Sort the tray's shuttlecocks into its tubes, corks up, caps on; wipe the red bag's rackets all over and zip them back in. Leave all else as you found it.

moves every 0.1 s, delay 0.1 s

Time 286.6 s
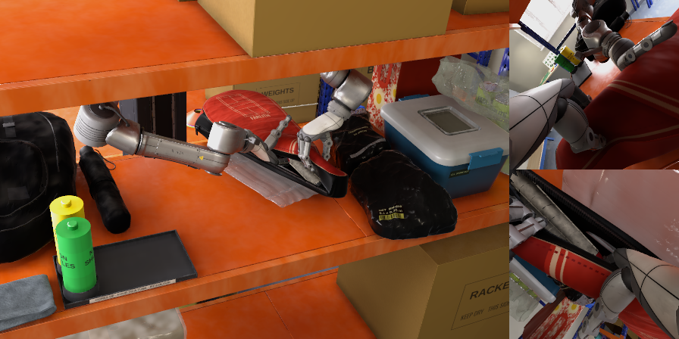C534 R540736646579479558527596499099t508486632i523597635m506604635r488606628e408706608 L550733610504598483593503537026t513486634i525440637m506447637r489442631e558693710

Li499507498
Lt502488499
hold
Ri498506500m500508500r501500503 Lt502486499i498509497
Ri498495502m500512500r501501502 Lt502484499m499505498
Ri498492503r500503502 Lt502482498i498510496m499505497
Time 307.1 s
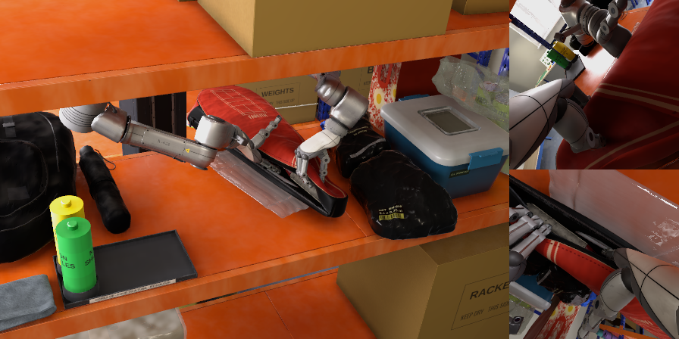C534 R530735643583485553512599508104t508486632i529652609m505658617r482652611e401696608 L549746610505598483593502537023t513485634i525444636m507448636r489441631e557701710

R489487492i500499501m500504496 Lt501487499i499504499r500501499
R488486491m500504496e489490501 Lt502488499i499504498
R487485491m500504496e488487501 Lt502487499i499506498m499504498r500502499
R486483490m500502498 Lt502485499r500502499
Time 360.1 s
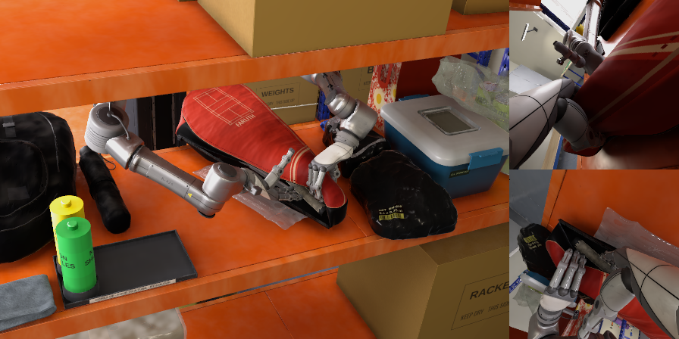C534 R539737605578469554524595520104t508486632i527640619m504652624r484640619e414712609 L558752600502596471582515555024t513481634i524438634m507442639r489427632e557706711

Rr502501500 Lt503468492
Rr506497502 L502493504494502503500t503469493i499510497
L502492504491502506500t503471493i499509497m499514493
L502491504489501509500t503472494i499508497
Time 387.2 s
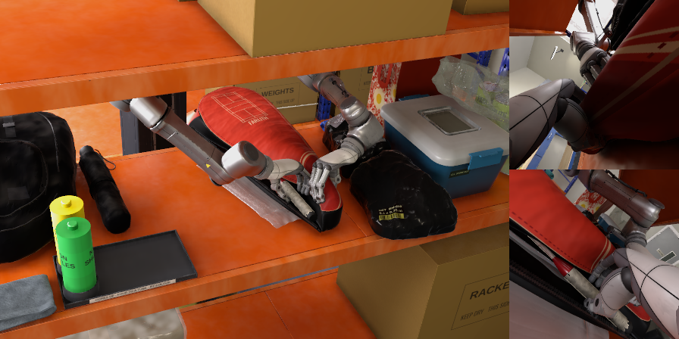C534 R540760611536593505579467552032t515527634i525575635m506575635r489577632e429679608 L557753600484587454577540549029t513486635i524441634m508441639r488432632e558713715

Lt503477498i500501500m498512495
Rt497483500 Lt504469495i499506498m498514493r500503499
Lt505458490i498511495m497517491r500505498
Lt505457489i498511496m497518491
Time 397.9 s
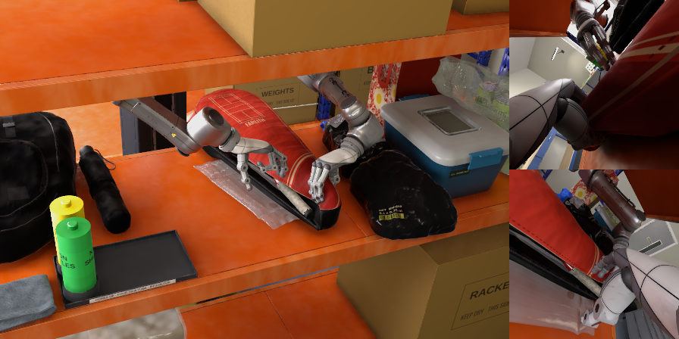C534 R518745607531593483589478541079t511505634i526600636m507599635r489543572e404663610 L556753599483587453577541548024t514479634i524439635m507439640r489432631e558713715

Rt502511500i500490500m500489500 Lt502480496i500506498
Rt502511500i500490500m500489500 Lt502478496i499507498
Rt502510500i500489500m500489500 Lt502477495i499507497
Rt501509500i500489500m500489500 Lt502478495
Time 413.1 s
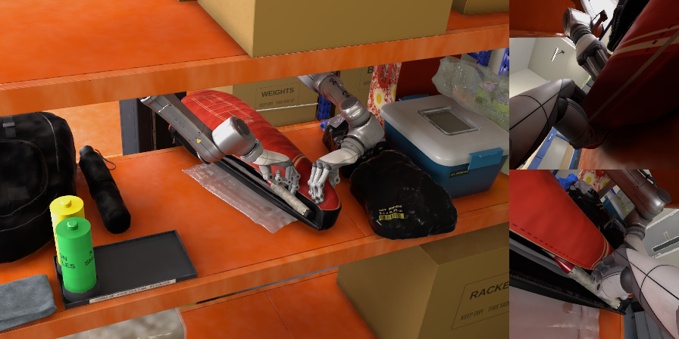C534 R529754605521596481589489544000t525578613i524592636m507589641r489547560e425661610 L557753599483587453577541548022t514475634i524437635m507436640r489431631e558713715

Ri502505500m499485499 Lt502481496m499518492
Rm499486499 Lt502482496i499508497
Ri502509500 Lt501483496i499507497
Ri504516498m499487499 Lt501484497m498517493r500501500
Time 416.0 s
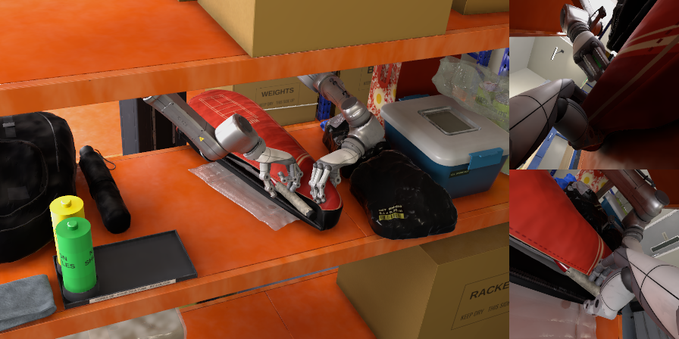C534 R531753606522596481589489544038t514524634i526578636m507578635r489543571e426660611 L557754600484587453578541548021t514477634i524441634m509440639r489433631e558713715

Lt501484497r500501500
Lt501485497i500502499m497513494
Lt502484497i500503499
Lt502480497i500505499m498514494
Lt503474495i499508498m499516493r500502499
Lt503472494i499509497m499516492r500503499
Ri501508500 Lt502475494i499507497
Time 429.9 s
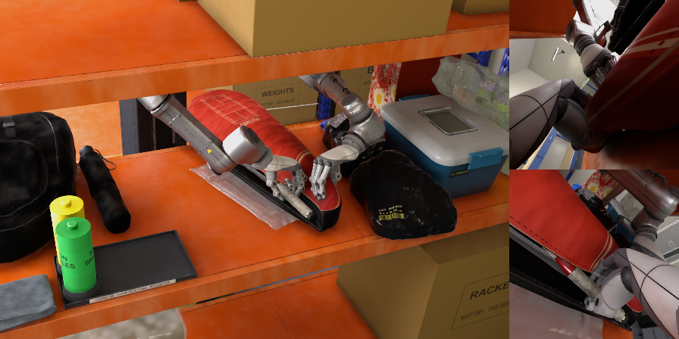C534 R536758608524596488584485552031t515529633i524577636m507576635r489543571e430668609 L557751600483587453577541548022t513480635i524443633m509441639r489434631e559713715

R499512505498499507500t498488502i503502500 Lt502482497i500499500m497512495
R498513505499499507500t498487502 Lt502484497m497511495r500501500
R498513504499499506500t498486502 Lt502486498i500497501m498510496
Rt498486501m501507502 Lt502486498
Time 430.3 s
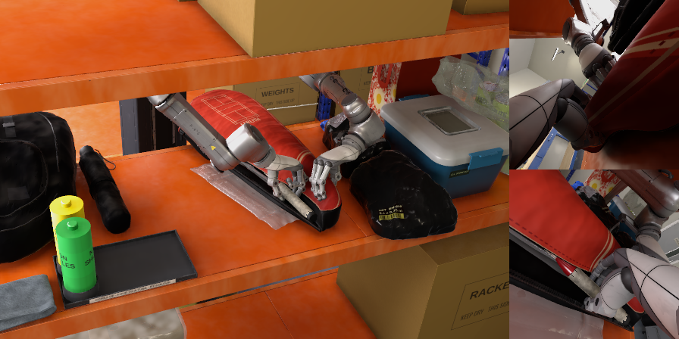C534 R536759609519597488585490552032t515528634i525577636m507577635r489543572e434665611 L557751600483587453577541548022t513481635i524443633m507441639r489435631e559713715

Rt498485501 Lt502483497i500499500m499511495
Ri503504500 Lt502482497i500501500
Rt497484501 Lt502481497
R497513504t497483500 Lt502479497i500502500m499512495
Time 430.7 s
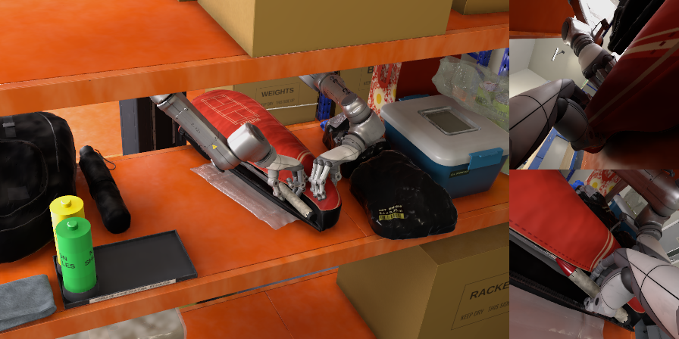C534 R536759609518597487585491552033t515528634i526576635m507577635r489543572e435664611 L557751600483587453577541548025t513482635i524441634m507441639r489435631e559713715

Rt497482500 Lt502479497
Rt497482500i503505500 Lt502481497m499511495
Rt497481500 Lt502483497i500499500
Rt497481501m501508502 Lt502486498i500497501m498510496
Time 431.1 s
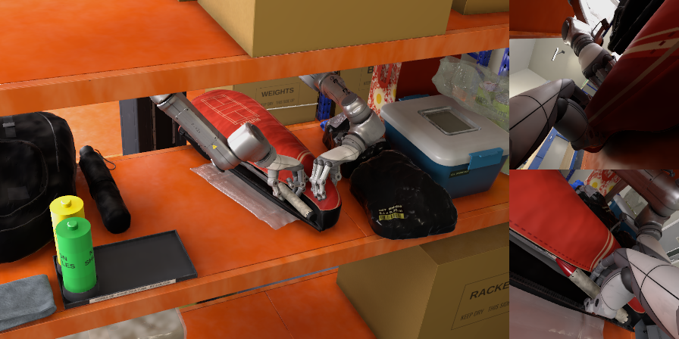C534 R536759609518597487585491552033t515527633i526576635m507577635r489543572e435664611 L557751600483587453577541548023t513482635i524443634m508441639r489434631e559713715

Rt499492502i501504501m500501501 Lt502487498
Rt500500501i500503501m500496500 Lt502486498
Rt500502501i500502501m500495500 Lt502484498
Rt500503501m501500500 Lt502481497i500502499m499511495
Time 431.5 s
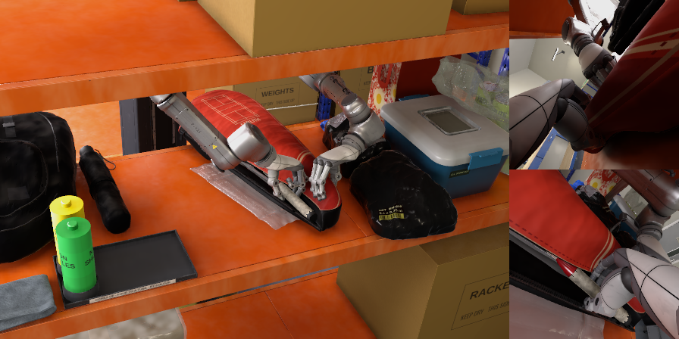C534 R536759609518597487585491552031t515529634i525576635m506576636r489543572e435664611 L557751600483587453577541548026t513483635i524440635m507441639r489435631e559713715

Rt500503500 Lt502479497
Rt501504500 Lt502479497i500502499
Rt501505500 Lt502478496i500502499m498511495r499502499
Rm501500500 Lt502479496
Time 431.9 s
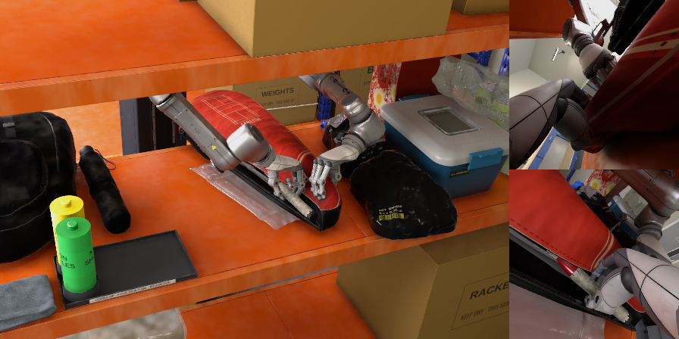C534 R536759609519597488585490552028t516533634i524577636m506577635r489543572e435665611 L557751600483587453577541548024t513482635i524442634m508442638r489435631e559713715

Rt501504500 Lt502480497
Rt501504500 Lt502480497r500501500
Rt501504500m501500500 Lt502480497
Lt502480496
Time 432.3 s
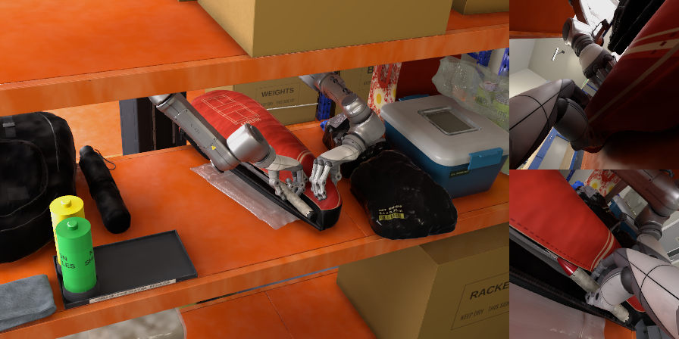C534 R536759609519597488585490552023t516538635i524578636m506577635r489543572e434665611 L557751600483587453577541548023t513482635i524443633m507442638r488435631e559713715

Rt501509497i501494499m501495499r500500499 Lt502480497i500499500
Rt503525489i500485497m500487496r500500497 Lt502481497
Rt505539478i499477493m500479492 Lt502481497
Rt506541476i498476492m500478491r500500497 Lt502481497
Rt505540477r500500497 Lt502480496
Rt505540477r500500497 Lt502479496i500501500
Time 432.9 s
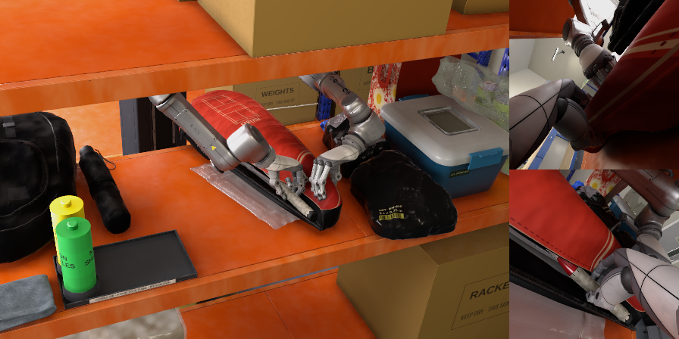C534 R536759609519597488585490552019t517541634i525577635m506576635r489544568e434665611 L557751600483587453577541548023t513482635i524442633m507442638r489435631e559713715

Rt505540477r500500497 Lt502479496
Rt505540477r500501497 Lt502479496m499511495
Rt505540477r500501497 Lt502479496
Rt505540477r500501497 Lt502480497
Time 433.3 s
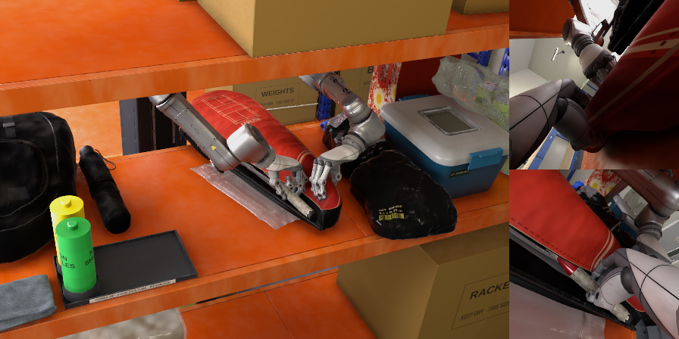C534 R536759609519597488585490552019t517541634i524577635m506576635r489544564e434665611 L557751600483587453577541548022t513481635i524443633m507442638r489435631e559713715

Rt505540477 Lt502481497
Rt505540477r500501498 Lt502481497i500499500
Rt505540477 Lt502482497
Rt505540477r500501499 Lt502482497m499510495
Rt505540477r500501499 Lt502482497
Rt505540477 Lt502481497m498511495
Rt505540477 Lt502480496i500501500
R499511504t505540477 Lt502480496
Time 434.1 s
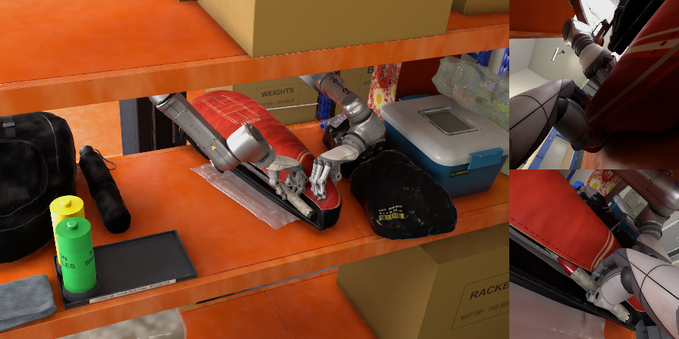C534 R536759609519597488585490552019t517541634i524577635m506576635r489546560e434665611 L557751600483587453577541548023t513481635i524442633m507442638r489435631e559713715

R499508504499500503500t505540477 L500499500t502479496
R499506504499500502500t505540477 Lt502479496
R500503504499499501500t505540477 L499500500t502480496
R500501505499499501500t505540477 L499501501t502480496
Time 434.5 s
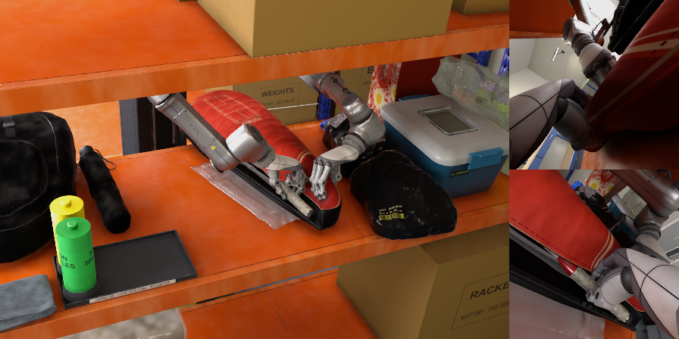C534 R536759609519597488585489551019t517541634i524576635m506576635r489546560e434665611 L557751600483587453577541548021t513480635i524443633m507442638r489435631e559713715

R500500506499499501500t505540477 L500502501t502480496
R499498507498499501500t505540477 L500503501t502480496i500501500r500502500
R498497508498499500500t505540477 L499503501t502479496m499511495
R498496509t505540477 L499503502t502479496
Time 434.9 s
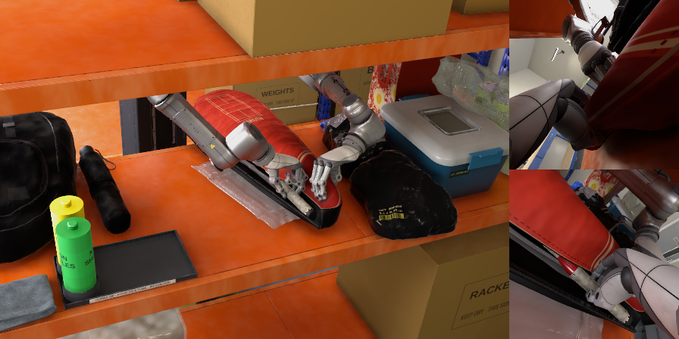C534 R536758609520597487585489551019t517541634i524577635m506576635r489546560e433664611 L557751600483587453577541548019t514478634i524444633m507442638r489436631e559713715

R497495509499498500500t505540477 L499504502t502480496r500502499
R497494509498498500500t505540476m500478491 Lt502481496
R498493509t505540476 L500505501t502482497
R498493508499498499500t505540477 L500505501t502483497r500501500
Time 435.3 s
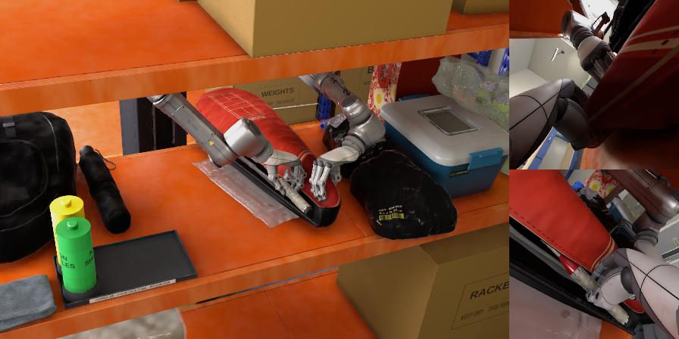C534 R535756610520597485585490551019t517541634i524577635m506576635r489546560e432663611 L557752600483587453578541548018t514477634i524443633m507443637r489437631e559713715

R497492508499498499500t505540477 Lt502483497
R497492508t505540477 Lt502484497i499500500
R498492507499498499500t506541477 Lt502484497
Rt506541477 Lt502484497m500510496
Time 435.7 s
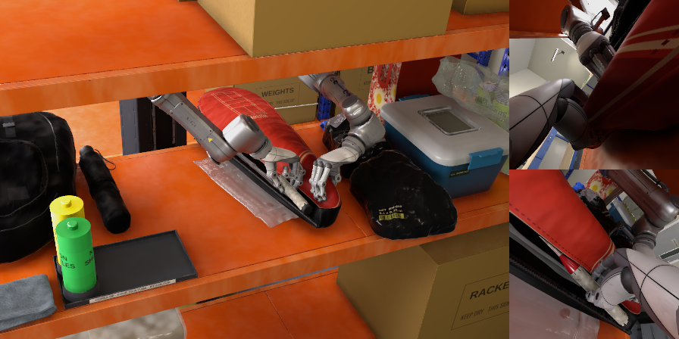C534 R534754611521596484585490551019t517540634i524576635m506575635r489546560e430661611 L557752600483587453577541548019t514478634i524443634m507443637r489437631e559713715

R502497506t506541477 Lt502481497m500511496r500501500
Rt506541477 Lt502478496i500503499
Rt506541476 Lt502477495r500502499
Rt506541476 Lt502478496
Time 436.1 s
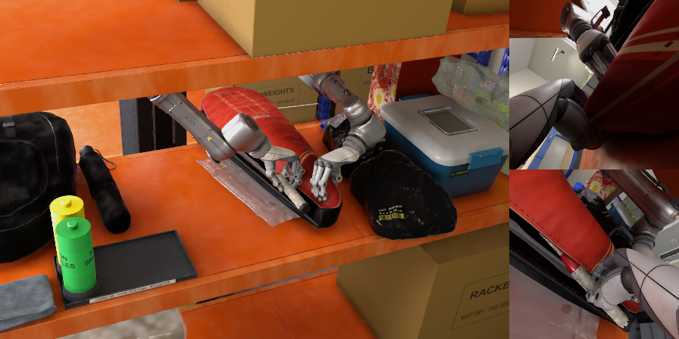C534 R533754611521596483585491551019t517540634i523576635m506575635r489546560e430661611 L558752600483587453577541548020t514479634i524442634m509443638r489437631e559713715

Rt506541477 Lt502480496i500502499
R501497505500498500500t506541477 Lt502481497r500501500
R500496504500499500500t506541476 Lt502482497i500501499
R499495502499499499500t506541476 Lt502482497
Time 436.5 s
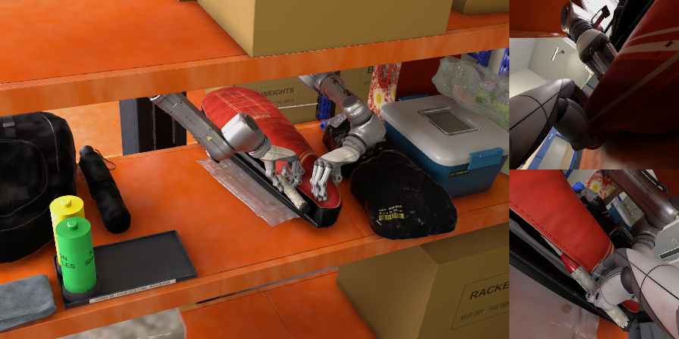C534 R533754611520596483586491551019t517540634i523576635m506575635r489546560e430660611 L558752600483587453577541548020t514479634i524443633m509443638r489437631e559713715

R498494501499499499500t506541476 Lt502482497m497510496
R498494500499500499500t506541477 Lt502481497
R497494499499500499500t506541477 Lt502480496i500503499m498511495r500502499
R496493499499500499500t506541477 Lt502478496
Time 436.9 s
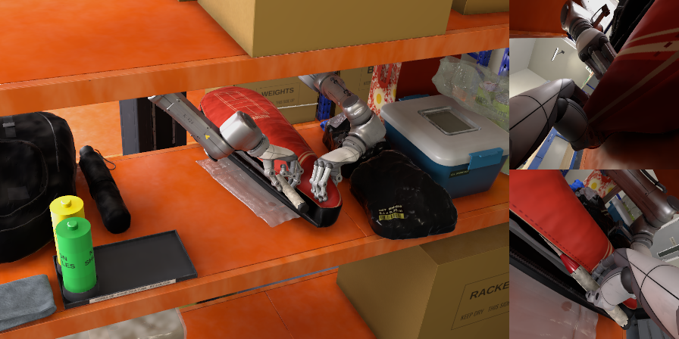C534 R532753610520596481587491549019t517541634i524576635m506575635r489546560e428659611 L558752600483587453577541548021t514479634i524442633m507442638r489437631e559713715

R494493499499501499500t506541477 Lt502477495i499504498m499513494
R494493499t506541477 Lt502477495i499505498
R493493498499501499500t506541477 Lt502479495
R493493498t506541477 Lt502480496
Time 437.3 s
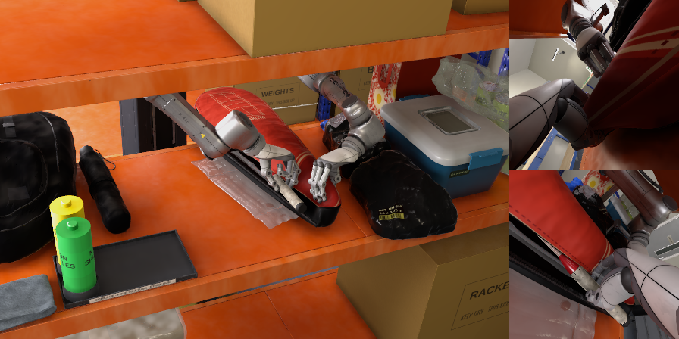C534 R530752609520596480588491547019t517541633i524576635m506576635r489546560e426659611 L557752599483586453577542548019t514476634i524441634m507441638r489437631e558713715

R491493498500502499500t505540477 Lt502481496
R490494500500502499500t506542476 Lt502481496i499505498m499513494r500501500
R490495499500502499500t506541477i498476493 Lt502481496
R489496498500502500500t506541477 Lt502482496
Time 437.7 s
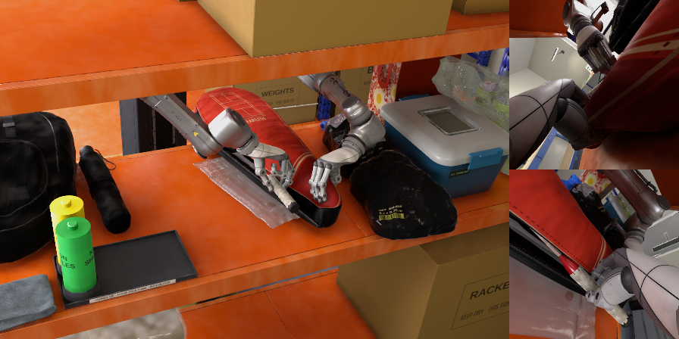C534 R526751607520596478590491543019t517541634i524576635m506575635r489546560e421657611 L557753600483587453577541548019t514476634i524440634m507441639r489437631e558713715

R489496499499502500500t506541476 Lt502482497i500505499
R490496499499502499500t506541476 Lt502483497i500505499
R494497500t506541476 Lt502483497
R498499500500500500500t506541476 Lt502483497i499504498m499513494
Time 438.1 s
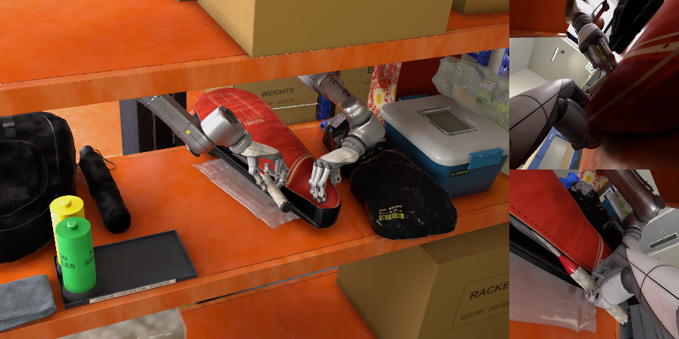C534 R521750605520595477591491540019t517541634i524577636m506576635r489546560e417656611 L557753600483587453577541548021t514477634i524440635m508440639r489437632e558713715

R500499501t506541477 Lt501485497i499503498
Rt506541477 Lt501486498i500502499m498512494
Rt506541476 Lt501486498
Rt506541476 Lt501485498m498512495r500501500
Rt506541477 Lt499497501i501489503m500495499r500488502
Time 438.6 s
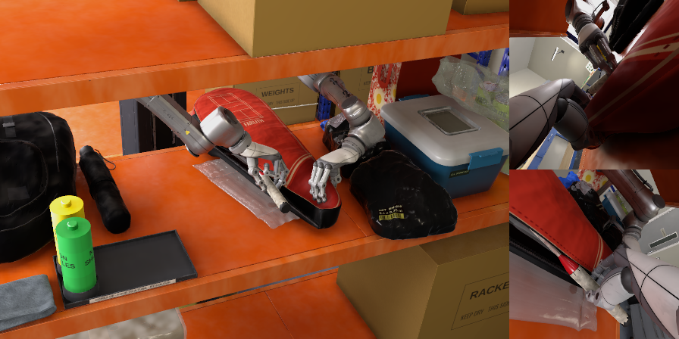C534 R521750605519595477591491540019t517541634i524577636m507576635r489546560e416656611 L557753599483587453577541548024t514479634i524438635m507439640r489436632e558713715

Rt506541477 Lt497517501i501467504m500466500r500469503
Rt506541477 Lt496528498i500457500m499456496r500457499
Rt506541476 Lt496525496i499461495m498466494r500465497
Rt506541476i499476492 Lt497519495i499472492m498474492r500479496
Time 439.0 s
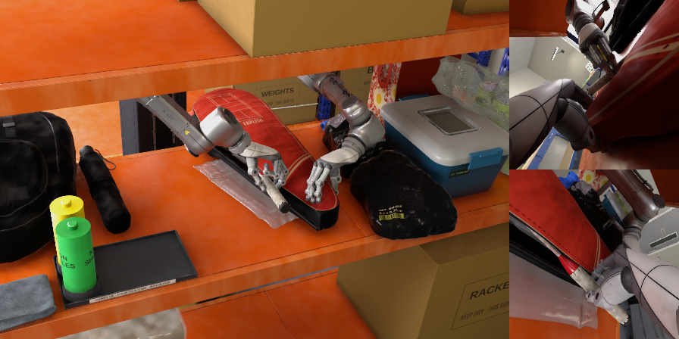C534 R521750605519595477591491540019t517541634i524576636m507576635r489546560e416656611 L557753599483587453577541548074t511497635i525406639m508408640r489406635e558713715

Rt506541476 Lt499508498i499484494m499489497r500492498
Rt506541476 Lt500501500i500497499m500497500
Rt506541476 Lt500497502i500506503
Rt506541476 Lt501495502i501508504m500502501
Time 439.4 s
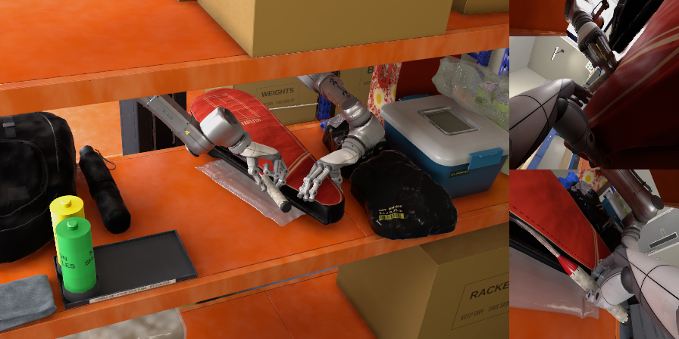C534 R521750605519595477591491540019t517541634i525576635m507576635r489546560e416656611 L557753599483587453577541549104t508515631i524378631m506384634r489386631e558713715

Rt506541476
Rt506541476 Lt501496501m500501500
Rt506541476 Lt501496501i500501500
Rt506541476
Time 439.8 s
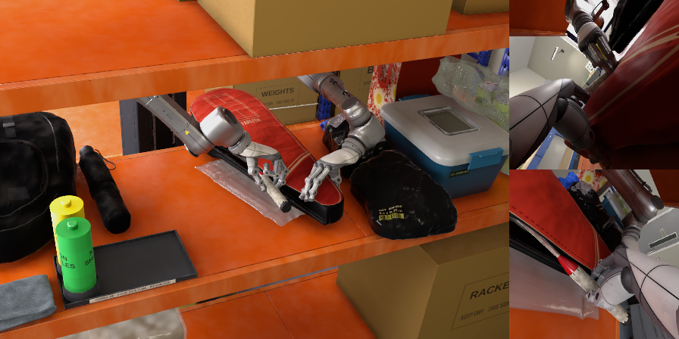C534 R521750605520595477591491540019t517541634i526576635m507576635r489546560e416657611 L557753599483587453577541549104t509512632i525387635m506386635r489386631e558713715

Rt506541476
Rt506541476
Rt506541476 L499496503i500497499
Rt506541476 L498486502
Rt506541476 L497475501t500497501i500496498
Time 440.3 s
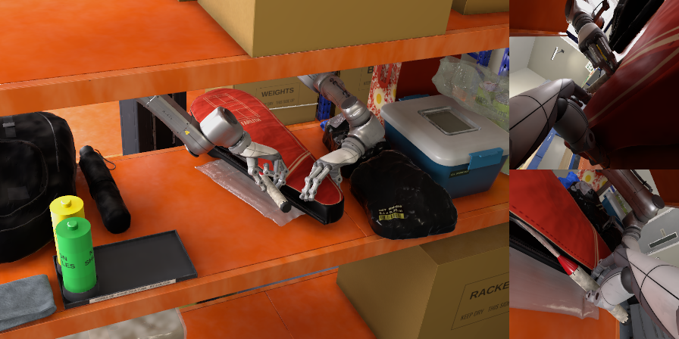C534 R521750605519595477591491540019t517541634i526576635m507576635r489546560e416656611 L557753599483587454577541549104t509511632i525389635m506387635r489386631e558713715

Rt506541476 L495468502500498500500i500497499
Rt506541476 L495468506501496500500t501496501i500498499
Rt506541476 L494474514504491501500e521499522
Rt506541476 L493483522506487502500
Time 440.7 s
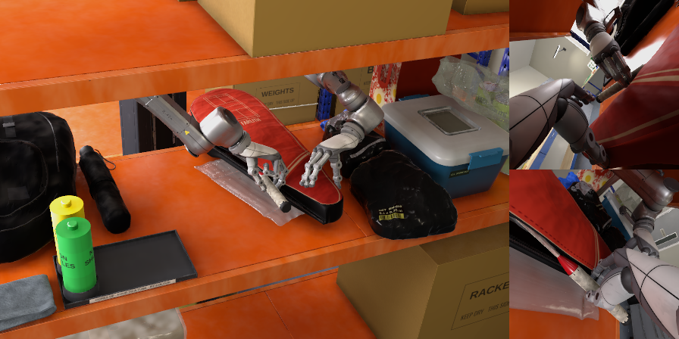C534 R521750605520595477591491540019t517541634i526576635m507576635r489546560e416656611 L556740600486588454575540553104t509511633i525389635m506387635r489386631e563711718

Rt506541476 L492492527506484503500
Rt506541476 L492497528506483503500t500500501
Rt506541476 L492499528507483503500t500501500
Rt506541476 L492500528507483504500t500502500
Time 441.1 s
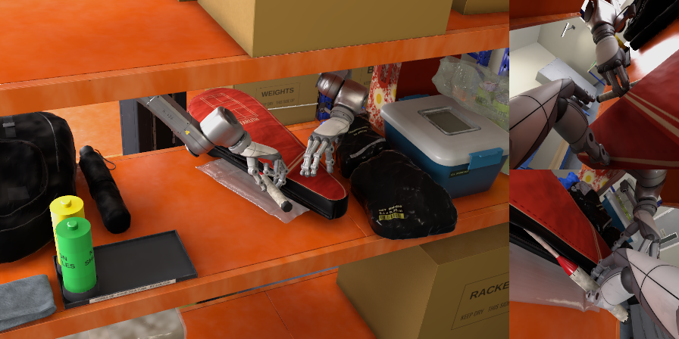C534 R521750605519595477591491540019t517541634i526576635m507576635r489546560e416657611 L554738611493592461559535572103t509508633i524392636m506387635r489386631e574713733

Rt506541476 L492499528507484504500t500502500
Rt506541476 L492499528507484503500
Rt506541476 L493499527508483503500e506503515
Rt506541476 L493499527508483503500
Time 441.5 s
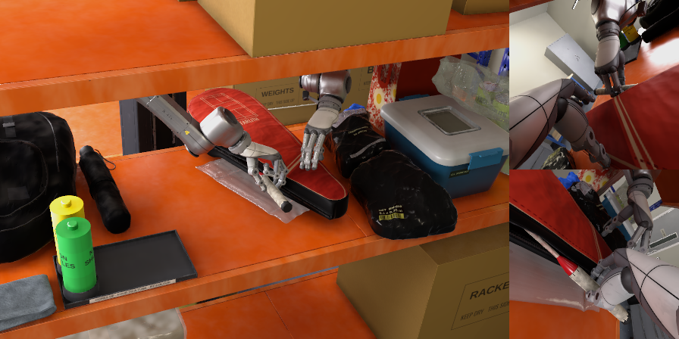C534 R521750605519595477591491540019t517541634i526576635m507576635r489546560e416657611 L551738623498595469538529588104t509510633i524392636m506387635r489386631e580716743

Rt506542476 L493499527507483502500
Rt506542476 L494499527507483502500
Rt506541476 L494499527508483503500
Rt506542476 L494499527508483503500
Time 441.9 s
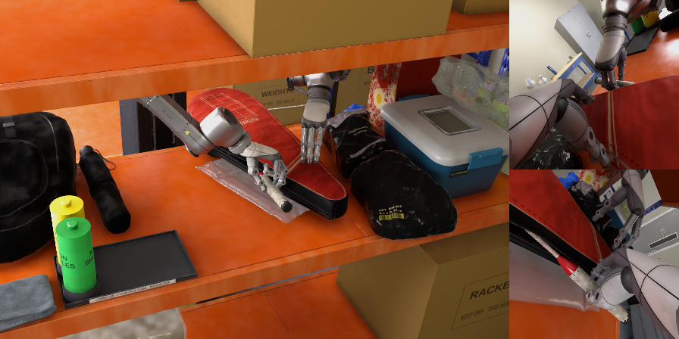C534 R521750605519595477591491540019t517541634i526576635m507576635r489546560e416657611 L549738634502598480514520597104t509510633i524392636m506387635r489386631e582718748

Rt506542476 L494499527508483503500
Rt506542476 L494499527508484502500
Rt506542476 L494499527508484502500
Rt506542476 L494500527508484502500
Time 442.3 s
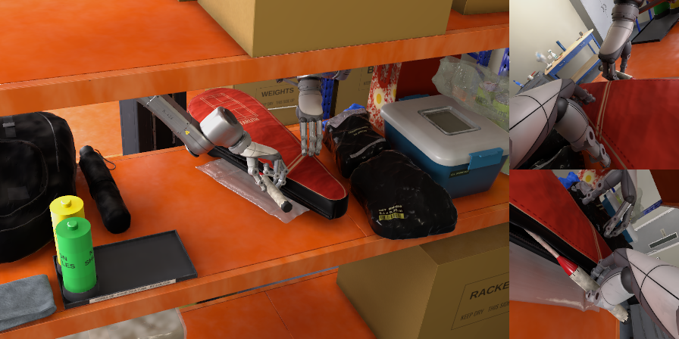C534 R521750605519595477591491540019t517541634i526576635m507576635r489546560e416657611 L547738646502600490489510599104t509510633i524392636m506387635r489386631e582719751

Rt506542476 L495500523507485502500
Rt506542476 L496500519506489502500
Rt506542476 L497500511504494501500
Rt506542476
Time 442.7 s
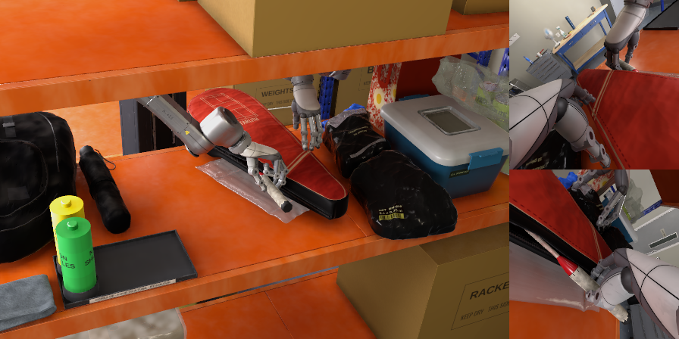C534 R521750605519595477591491540019t517541634i526576635m507576635r489546560e416657611 L546738655500600499470501595104t509510633i524392636m506387635r489386631e582719751

Rt506542476 L499499501501500500500
Rt506542476
Rt506542476 L499501503500499500500
Rt506542476 L495509507500496500500
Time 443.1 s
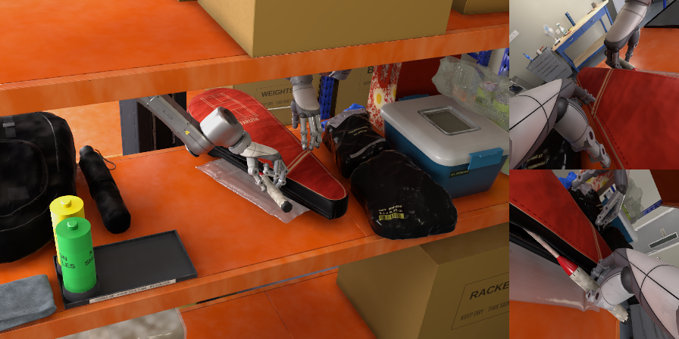C534 R521750605519595477591491540019t517541634i526576635m507576635r489546560e416657611 L546738655500600500469500595104t509510633i524392636m506387635r489386631e582718750

Rt506542476 L491518510500493500500
Rt506542476 L491523510500493500500
Rt506542476 L493525508500495500500
Rt506542476 L496527505
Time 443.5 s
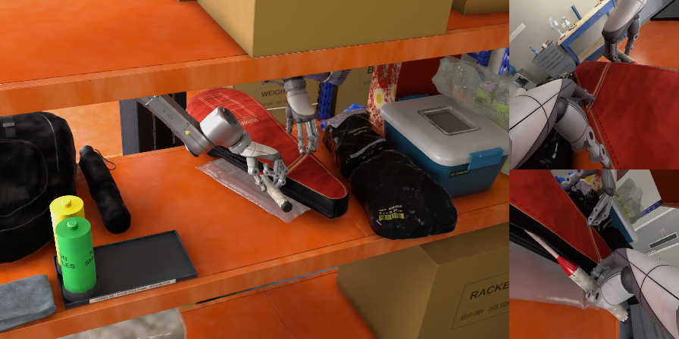C534 R521750605519595477591491540019t517541634i526576635m507576635r489546560e416657611 L543745658501600500461500592104t509510633i524391636m506387635r489386631e581723751

Rt506542476 L499530503t500501500e496514507
Rt506542476 L501529502501499501500t500502499
Rt506542476 L502525503t500503499
Rt506542476 L501517503
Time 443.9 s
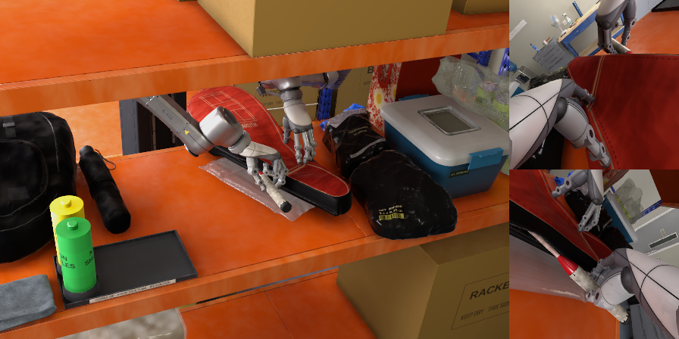C534 R521750605520595477591491540019t517541634i526576635m507576635r489546560e416657611 L542754658501600500459501591104t509509633i524391636m507386634r489386631e579729753

Rt506542476 Li501495498m499501501
Rt506542476 Li501494498r500501500
Rt506542476
Rt506542476 Lt500503499i501494498
R500498502500500500500t506542476 L503508502502501500500i501494498m499502502
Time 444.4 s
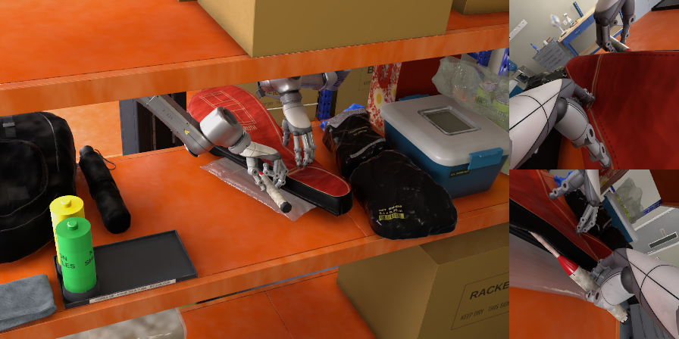C534 R521750605519595477591491540019t517541634i526576635m507576635r489546560e417657611 L541755659501600499459501591104t509510633i525390636m507386635r489387631e578730754

R499498502500501500500t506542476 L504508502502502500500i501494498
R498499502500502500500t506542476 L505508502502503501500i501494497m499503501
R498499503500503500500t506542476 L506507502501503501500
R497499504500504500500t506542476 L507507501501504501500i501494498m498504501
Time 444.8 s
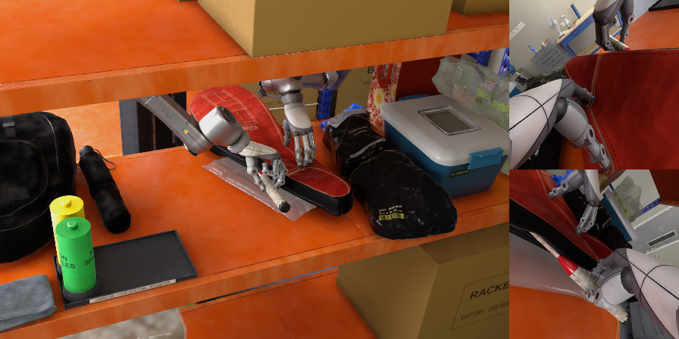C534 R520750606519595477592491537019t517541634i526576635m507576635r489546560e416657611 L542755659501600499462501592104t508513632i525388635m507386635r489387631e579730755

R497498505500504500500t506542476 L508508501502505501500t500499500
R496498505500504500500t506542476 L508508501502506501500i501492497m498503501
R496499506500505500500t506542476 L508507501501506501500
R496499506499505500500t506542476 L509507501501506501500t498511495i500502500m499505500r500501501
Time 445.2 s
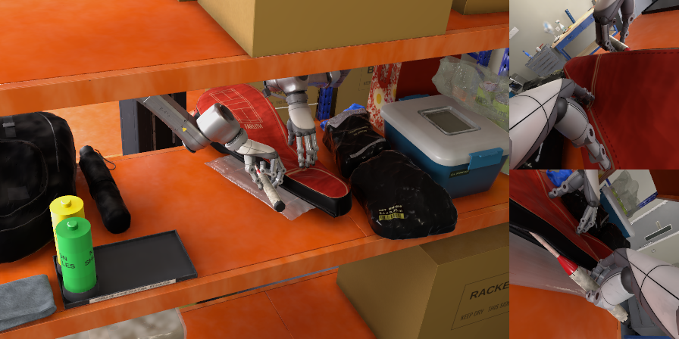C534 R519750607517595476595491531019t517541634i526576635m507576635r489546560e415656611 L545755658501600499469501595104t508514631i525387634m506386636r489387631e580729757

R497499506499505500500t506542476 L509507500502506500500t497492503i499515504m500509501r500505501
R497498505500505500500t506542476 L508507500502506500500t498472507i499525505m500514501r500506500
R497498505500505500500t506542476 L507508501502505501500t498461507i499527504m500514501
R497498505500504500500t506542476 L507508502502504501500t501457501i499531498m499519498r500504500
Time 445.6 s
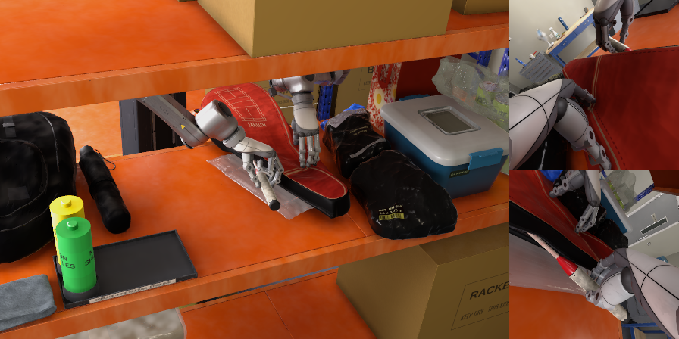C534 R517750609515595474597491523019t517541634i526576635m507576635r489546560e413656612 L547755657501600499477502597096t509510633i525398638m507396636r489393631e582727759

R498499505500503500500t506542476 L506508502502504501500t499474499i499520496m499513498r500507500
R499499504500502500500t506542476 Lt498490499i500508496m499509499r500510500
R499499503500502500500t506542476i497477493 L502507501501501500500t499491498i500512497m500519499r500511500
Rt506542476 Lt499497499i500509499m500519500r500510500
